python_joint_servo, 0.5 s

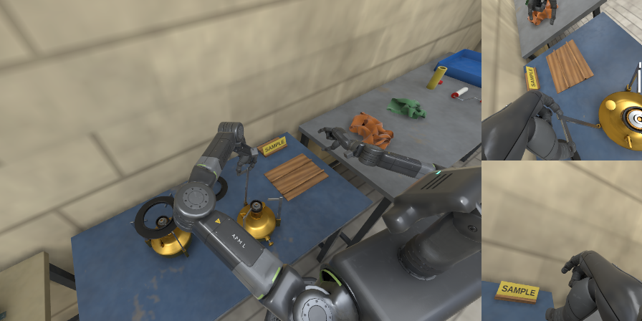R joints 36 63 -44 116 2 -36 88, 558 -260 213, 65 32 -69, 76 -16 63, 46, tips 15 5 124, 15 88 126, 6 44 74, -10 41 66, -22 39 59. L joints 108 30 -108 75 117 -70 -31, 529 143 233, -11 30 -95, -32 90 31, 33, tips 15 -14 124, 15 -79 125, 6 -45 63, -10 -43 56, -22 -42 51. Torso joints 362. Base. Camera -21 355 939, 64 -23 -74, -39 -92 -5
right.servo_j([0.629, 1.099, -0.773, 2.016, 0.037, -0.628, 1.539])
right.gripper.move(0.046)
right.move_thumb(0.015, 0.005, 0.124)
right.move_index(0.015, 0.088, 0.126)
right.move_middle(0.006, 0.044, 0.074)
right.move_ring(-0.010, 0.041, 0.066)
right.move_little(-0.022, 0.039, 0.059)
left.servo_j([1.888, 0.526, -1.883, 1.310, 2.035, -1.214, -0.536])
left.gripper.move(0.033)
left.move_thumb(0.015, -0.014, 0.124)
left.move_index(0.015, -0.079, 0.125)
left.move_middle(0.006, -0.045, 0.063)
left.move_ring(-0.010, -0.043, 0.056)
left.move_little(-0.022, -0.042, 0.051)
torso.move(0.362)
base.move(0.000, 0.000, 0.000)

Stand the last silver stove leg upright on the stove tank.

right.servo_j([0.630, 1.099, -0.774, 2.017, 0.040, -0.629, 1.538])
right.gripper.move(0.045)
right.move_thumb(0.015, 0.006, 0.124)
right.move_index(0.015, 0.089, 0.126)
right.move_middle(0.006, 0.044, 0.075)
right.move_ring(-0.010, 0.041, 0.065)
right.move_little(-0.021, 0.040, 0.059)
left.servo_j([1.953, 0.559, -1.983, 1.368, 1.968, -1.126, -0.134])
left.gripper.move(0.018)
left.move_thumb(0.017, -0.041, 0.119)
left.move_index(0.018, -0.053, 0.119)
